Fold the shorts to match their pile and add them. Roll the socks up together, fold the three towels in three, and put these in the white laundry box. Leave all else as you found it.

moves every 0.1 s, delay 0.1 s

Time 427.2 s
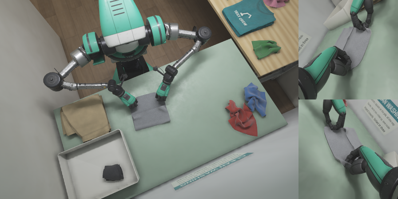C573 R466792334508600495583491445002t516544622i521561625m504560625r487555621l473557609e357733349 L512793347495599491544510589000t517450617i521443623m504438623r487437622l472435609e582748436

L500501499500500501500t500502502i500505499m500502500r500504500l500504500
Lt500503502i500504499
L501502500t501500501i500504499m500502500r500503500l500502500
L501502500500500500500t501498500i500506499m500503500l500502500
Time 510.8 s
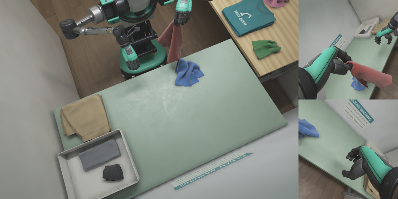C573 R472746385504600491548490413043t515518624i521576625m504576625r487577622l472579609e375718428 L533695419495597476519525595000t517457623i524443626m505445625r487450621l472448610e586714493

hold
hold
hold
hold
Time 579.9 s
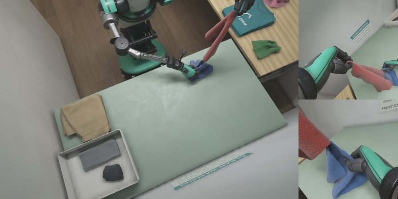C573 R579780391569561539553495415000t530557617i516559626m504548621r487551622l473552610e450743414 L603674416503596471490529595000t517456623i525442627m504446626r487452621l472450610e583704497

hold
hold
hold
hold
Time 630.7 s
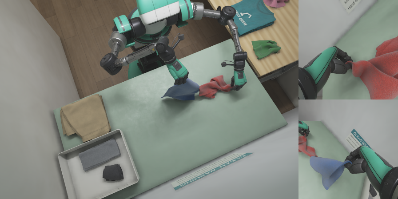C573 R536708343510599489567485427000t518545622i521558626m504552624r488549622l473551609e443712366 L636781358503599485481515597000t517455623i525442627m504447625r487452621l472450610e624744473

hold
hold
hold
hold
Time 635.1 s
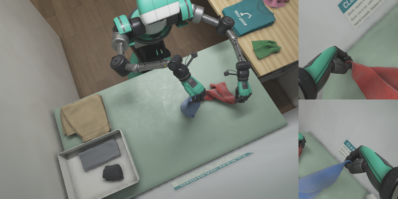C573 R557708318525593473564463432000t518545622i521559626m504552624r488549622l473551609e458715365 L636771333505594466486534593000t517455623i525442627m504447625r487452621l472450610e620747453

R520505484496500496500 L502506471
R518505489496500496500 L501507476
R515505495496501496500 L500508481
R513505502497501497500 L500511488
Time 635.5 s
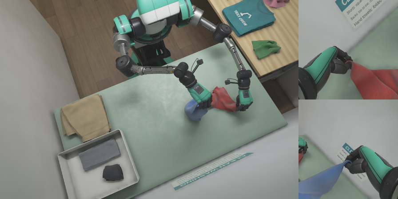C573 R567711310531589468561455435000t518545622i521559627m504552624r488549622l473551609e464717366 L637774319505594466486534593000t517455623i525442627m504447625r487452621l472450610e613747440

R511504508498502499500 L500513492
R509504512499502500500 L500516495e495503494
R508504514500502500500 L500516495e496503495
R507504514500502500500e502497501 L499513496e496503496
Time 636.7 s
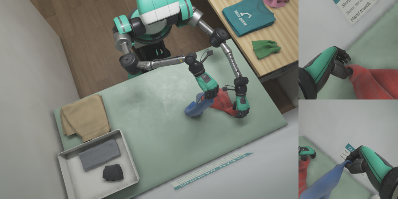C573 R576714325527590465554456428000t518545622i521559627m504552624r488549622l473551609e471715368 L637785314506594466486534593032t515477624i521429625m504430625r487430622l472428609e609750433

R501495519502503501500
R501495518502504502500
R500495518502504502500
R500495517502503502500
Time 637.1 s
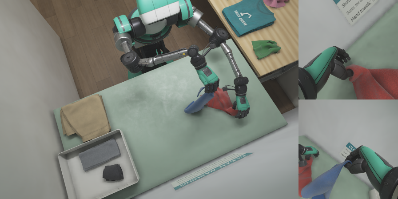C573 R576712332523591466551458424000t518545622i521559627m504552624r488549622l473551609e473713370 L637785314506594466486534593035t515478624i521428625m504428625r487428621l472427609e609750434

R499495516502503501500e503491505 Lt500503500i500498500m500497500r500497500l500497500
R499495515501503501500 L500496502
R499495514501504501500 L502491505t500502500
R499495514502504501500 L504484509
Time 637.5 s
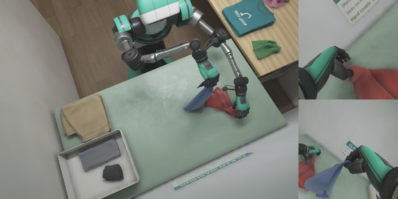C573 R576710339520592467548461421000t518545622i521559627m504552624r488549622l473551609e475709372 L637784314505594466486534593038t515480624i521427625m504426625r487426621l472424609e609750434

R499495514502504501500 L505479512
R499494513502503501500 L506473515
R498494512501503501500 L507470517
R497495511501504501500 L508467519
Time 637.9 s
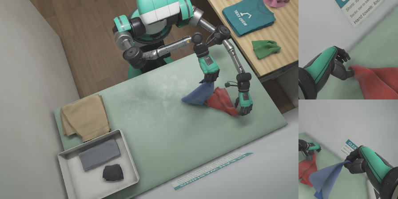C573 R576708344517593468544464418000t518545622i521559627m504552624r488549622l473551609e477707374 L639776318506594466486535593039t515481624i521426625m504425625r487425621l472424609e613748439

R498495511501503501500 L507468519
R498496507501502501500 L505479513
R499498503 L501492505
hold
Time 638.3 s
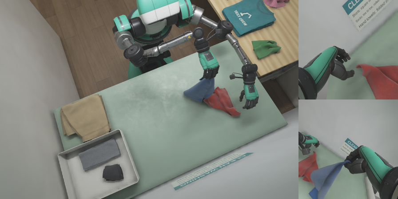C573 R575707348515594469541465416000t518545622i521559627m504552624r488549622l473551609e479705375 L641765325506594466486535593039t515481624i521426625m504425625r487425621l472424609e617744445

hold
L500500500
hold
hold
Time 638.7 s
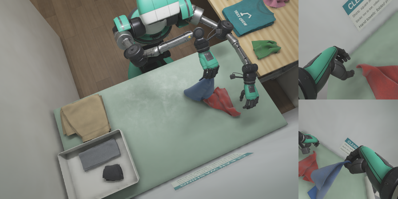C573 R575707348515594469541466416000t518545622i521559627m504552624r488549622l473551609e479705376 L641765325505594466486534593039t515481624i521426625m504425625r487425621l472424609e617744444

hold
hold
hold
hold
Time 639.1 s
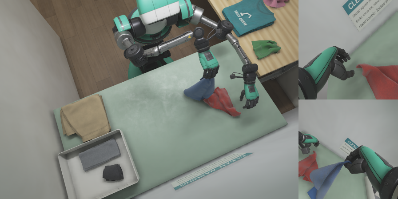C573 R575707348515594469541466416000t518545622i521559627m504552624r488549622l473551609e479705376 L642765325505594466486534593039t515481624i521426625m504425625r487425621l472424609e617744444

hold
hold
hold
hold
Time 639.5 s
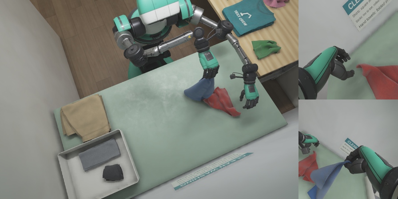C573 R575707348515594469541466416000t518545622i521559627m504552624r488549622l473551609e479705376 L641765325505594466486534593039t515481624i521426625m504425625r487425621l472424609e617744444

hold
hold
hold
hold
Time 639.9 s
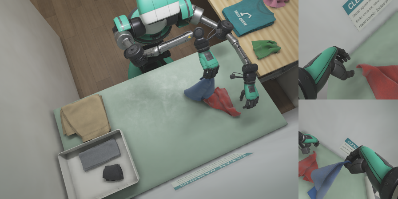C573 R575707348515594469541466416000t518545622i521559627m504552624r488549622l473551609e479705376 L641765325505594466486534593039t515481624i521426625m504425625r487425621l472424609e617744444

hold
hold
hold
hold
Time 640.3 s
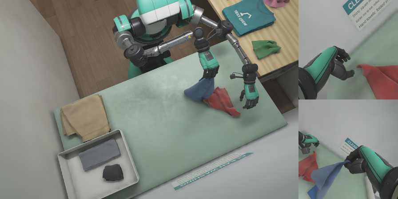C573 R575707348515594469541466416000t518545622i521559627m504552624r488549622l473551609e479705376 L641765325505594466486534593039t515481624i521426625m504425625r487425621l472424609e617744444

hold
hold
hold
hold
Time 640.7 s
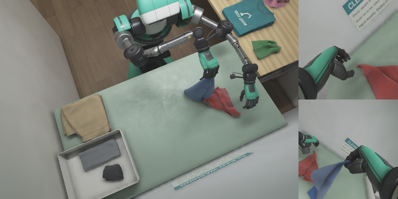C573 R575707348515594469541466416000t518545622i521559627m504552624r488549622l473551609e479705376 L642765325505594466486534593039t515481624i521426625m504425625r487425621l472424609e617744444

hold
hold
hold
hold
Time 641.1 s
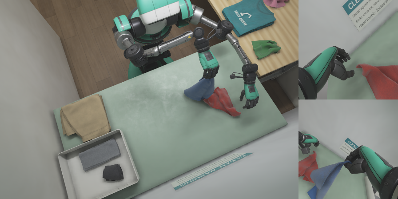C573 R575707348515594469541466416000t518545622i521559627m504552624r488549622l473551609e479705376 L642765325505594466486534593039t515481624i521426625m504425625r487425621l472424609e617744444

hold
hold
hold
hold
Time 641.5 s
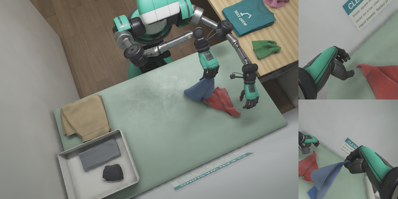C573 R575707348515594469541466416000t518545622i521559627m504552624r488549622l473551609e479705376 L642765325505594466486534593039t515481624i521426625m504425625r487425621l472424609e617744444

hold
R497498499501504497500 L495493513500499505500t500503500i500496500m500497500r500497500l500496500e507496514
R495497497502507495500 L490488526500497509500
R494496496503509494500 L488484533500496511500
R494496496503509494500 L486486532500496511500
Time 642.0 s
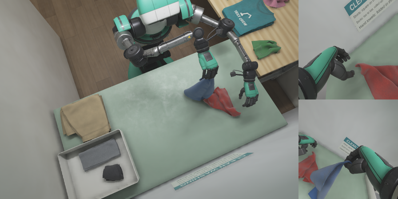C573 R574706347516594469536465413000t518545622i521559627m504552624r488549622l473551609e478705375 L640762330500594466482534593044t515482624i521423625m504423625r487423621l472421609e619743450

R494496495502509493500 L487487530500497511500
R494497495502509493500 L487489529500497512500
R495497496502509494500 L487490529500497512500
R495497496502509494500 L486492528501497512500
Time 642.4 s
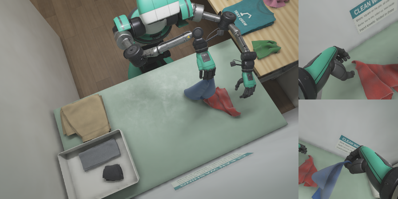C573 R572705345521593471521466408000t517545622i521559627m504552624r488549622l473551609e478705375 L634757342488593465473531591046t515483624i521422625m504423625r487422621l472420609e623743463

R495497497502509494500 L486494527501497511500
R495498496502508494500 L486496526500496511500
R495498496501507494500 L486498525498495512500
R495498496500507495500e497498500 L486499523496494512500
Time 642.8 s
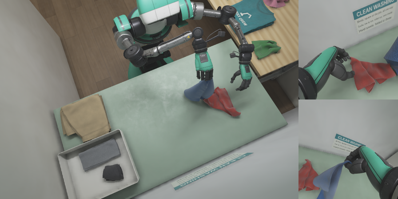C573 R570704344525592471508468406000t517545622i521559627m504552624r488549622l473551609e478705375 L628755352477590464465527590046t515483624i521422625m504423625r487422621l472420609e625742474

R496498497500507495500e497496501 L484501522496493512500
R496498498500507495500e499497501 L482501521496493512500
R496498498500506495500e498501499 L480500520496493512500
R495499497500506496500 L479502519496493511500
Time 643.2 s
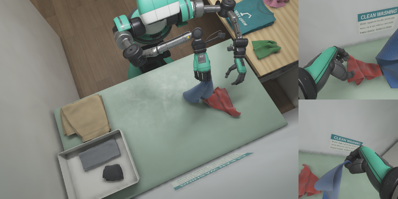C573 R569704342530590468495468405000t517545622i521559627m504552624r488549622l473551609e477704375 L621754362465582455451524583046t515483624i521422625m504423625r487422621l472420609e624740487

R495498497500507496500 L477501517495493511500
R496499498499507495500 L476502517495493511500
R497499498499506495500 L475502516496492512500
R496499497499506495500 L475502514496492512500
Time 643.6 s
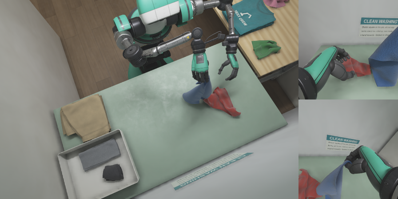C573 R567703341532588466486469406000t517545622i521559627m504552624r488549622l473551609e477705375 L613755368459574447440522577046t515483624i521422625m504423625r487422621l472420609e622736498

R496499497500506495500 L474502512495493512500
R496499498500507495500e498495502 L473502511495493512500
R497499498500507496500e498492504 L472503511495493512500
R497499498500506496500t503528485 L474503510496493511500
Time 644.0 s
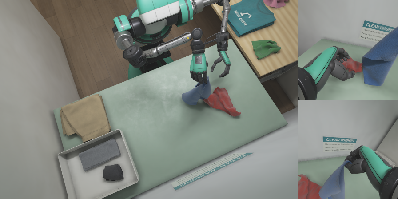C573 R566703340535585462474470408000t517545622i521559627m504552624r488549622l473551609e477705375 L601755373454561436428515567046t515483624i521422625m504423625r487422621l472420609e620733505

R498499499500504497500 L483501506497496507500
hold
Ri498477490 L499500500
hold
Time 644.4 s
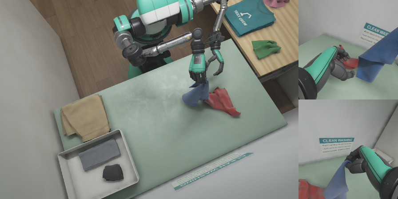C573 R565703339536584459467471410000t517546622i521559627m504553624r488549622l473551609e477704375 L594756376452554430422511562046t515483624i521422625m504423625r487422621l472420609e619733507

Rm501492496
hold
hold
hold
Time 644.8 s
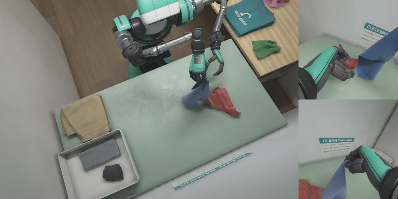C573 R565703339536584459467471410000t518546622i524559627m504553624r488549622l473551609e477704375 L594756376452554431422510562046t515483624i521422625m504423625r487422621l472420609e619733507

hold
hold
hold
hold
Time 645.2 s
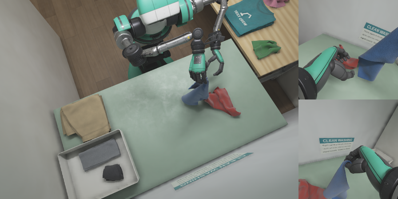C573 R565703339536584459467471410000t518546622i524559627m504553624r488549622l473551609e477704375 L594756376452554431422510562046t515483624i521422625m504423625r487422621l472420609e619733507

hold
hold
hold
hold
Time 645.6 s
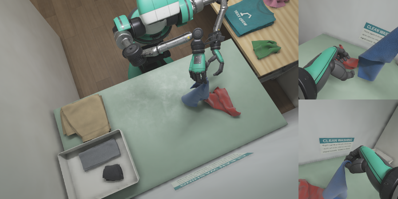C573 R565703339536584459467471410000t518546622i524559627m504553624r488549622l473551609e477704375 L594756376452554431422510562046t515483624i521422625m504423625r487422621l472420609e619733507

hold
hold
hold
hold
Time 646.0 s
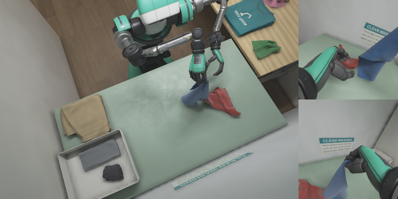C573 R565703339536584459467471410000t518546622i524559627m504553624r488549622l473551609e477704375 L594756376452554431422510562046t515483624i521422625m504423625r487422621l472420609e619733507

hold
hold
hold
hold
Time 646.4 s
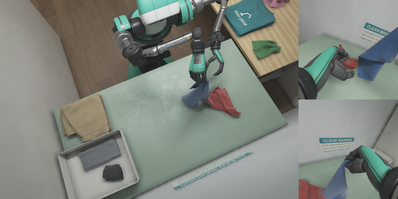C573 R565703339536584459467471410000t518546622i524559627m504553624r488549622l473551609e477704375 L594756376452554431422510562046t515483624i521422625m504423625r487422621l472420609e619733507

hold
hold
hold
hold
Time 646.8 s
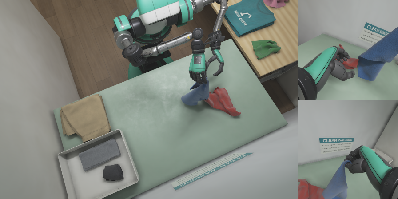C573 R565703339536584459467471410000t518546622i524559627m504553624r488549622l473551609e477704375 L594756376452554431422510562046t515483624i521422625m504423625r487422621l472420609e619733507

hold
hold
hold
hold
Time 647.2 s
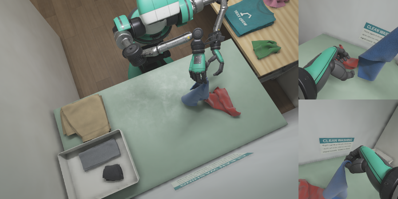C573 R565703339536584459467471410000t518546622i524559627m504553624r488549622l473551609e477704375 L594756376452554431422510562046t515483624i521422625m504423625r487422621l472420609e619733507

hold
hold
hold
hold
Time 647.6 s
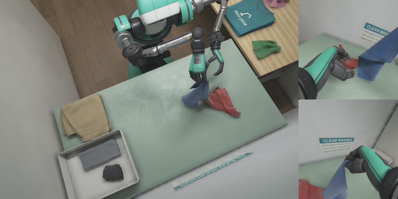C573 R565703339536584459467471410000t518546622i524559627m504553624r488549622l473551609e477704375 L594756376452554431422510562046t515483624i521422625m504423625r487422621l472420609e619733507

hold
hold
hold
hold
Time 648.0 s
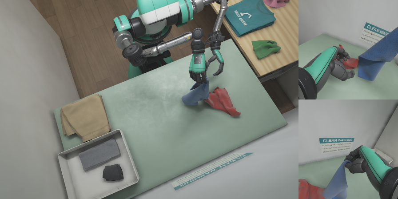C573 R565703339536584459467471410000t518546622i524559627m504553624r488549622l473551609e477704375 L594756376452554431422510562046t515483624i521422625m504423625r487422621l472420609e619733507

hold
hold
hold
hold
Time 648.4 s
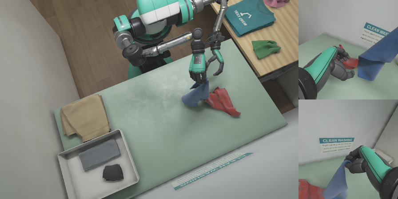C573 R565703339536584459467471410000t518546622i524559627m504553624r488549622l473551609e477704375 L594756376452554431422510562046t515483624i521422625m504423625r487422621l472420609e619733507

hold
hold
hold
hold
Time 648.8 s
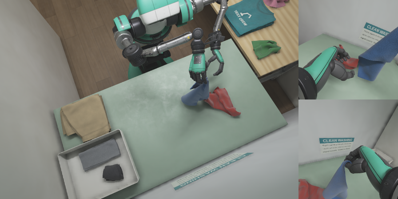C573 R565703339536584459467471410000t518546622i524559627m504553624r488549622l473551609e477704375 L594756376452554431422510562046t515483624i521422625m504423625r487422621l472420609e619733507

hold
hold
hold
hold
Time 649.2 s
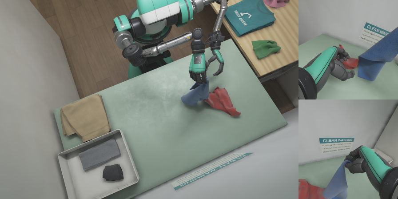C573 R565703339536584459467471410000t518546622i524559627m504553624r488549622l473551609e477704375 L594756376452554431422510562046t515483624i521422625m504423625r487422621l472420609e619733507

hold
hold
hold
hold
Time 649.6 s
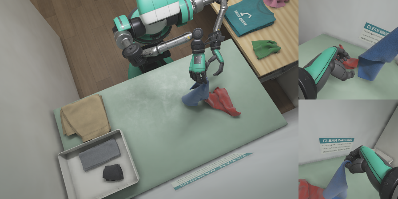C573 R565703339536584459467471410000t518546622i524559627m504553624r488549622l473551609e477704375 L594756376452554431422510562046t515483624i521422625m504423625r487422621l472420609e619733507

hold
hold
hold
hold
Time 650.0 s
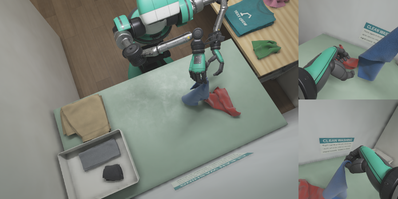C573 R565703339536584459467471410000t518546622i524559627m504553624r488549622l473551609e477704375 L594756376452554431422510562046t515483624i521422625m504423625r487422621l472420609e619733507

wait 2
B495504500
B486510500
B476517500
B468522500
